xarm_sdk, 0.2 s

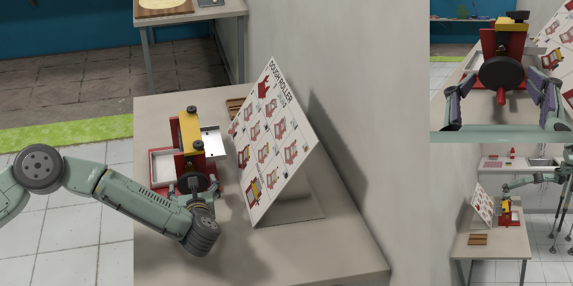R 751 434 70, -18 94 -30, 98 19 0, 96. Base. Camera 889 -418 889, -6 78 -62, 100 4 -5
arm.set_servo_cartesian([751.2, 434.2, 70.1, 179.4, -72.8, 101.2])
arm.set_gripper_position(681)
base.move(0.0, 0.0, 0.0)

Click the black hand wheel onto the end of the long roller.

arm.set_servo_cartesian([754.1, 419.0, 75.1, 179.5, -72.8, 101.1])
